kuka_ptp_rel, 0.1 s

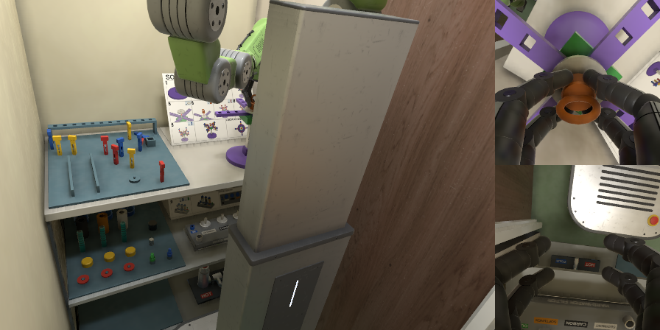R joints -4 -13 -8 83 155 87 58, 215 -186 665, -21 0 -98, -17 99 3, 50, tips 18 -33 147, 18 33 147, -18 33 147, -18 -33 147. L joints -47 29 46 35 125 141 27, 461 -204 1081, 0 0 -100, 81 58 0, 8, tips 19 12 146, 18 -12 147, -18 -11 146, -18 12 146. Torso joints 836. Base. Camera -535 403 1469, 74 -46 -49, -46 -88 13

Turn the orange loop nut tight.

R: PTP_REL {A1 -0.01, A2 -0.11, A3 -0.05, A4 0.41, A5 -0.13, A6 0.32, A7 -0.11}
R: GRIP(50.2)
L: PTP_REL {A1 0.00, A2 -0.50, A3 3.15, A4 -3.78, A5 1.55, A6 -2.13, A7 -10.58}
L: GRIP(6.7)
SET_torso({t1 -1.2})
